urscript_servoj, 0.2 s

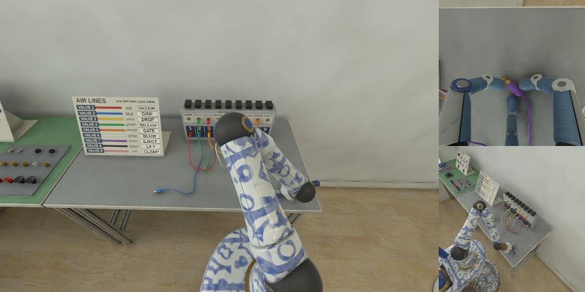R joints -30 57 -59 145 -45 -54 -116, 423 -158 860, 51 -17 -85, -80 28 -53, 27, tips 0 -22 132, 19 11 133, -19 11 133. Torso joints 570. Base. Head 0 48. Camera 19 151 1593, 67 0 -74, 0 -100 0
servoj([-0.5157, 0.9973, -1.0366, 2.5303, -0.7934, -0.9394, -2.0220])
rq_move(206)
set_thumb([0.000, -0.022, 0.132])
set_index([0.019, 0.011, 0.133])
set_middle([-0.019, 0.011, 0.133])
set_torso([0.570])
set_base([0.000, 0.000, 0.0000])
set_head([0.0004, 0.8364])

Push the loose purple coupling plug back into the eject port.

servoj([-0.5104, 1.0091, -1.0273, 2.5265, -0.7812, -0.9468, -2.0249])
rq_move(205)
set_thumb([0.000, -0.022, 0.133])
set_middle([-0.019, 0.011, 0.132])
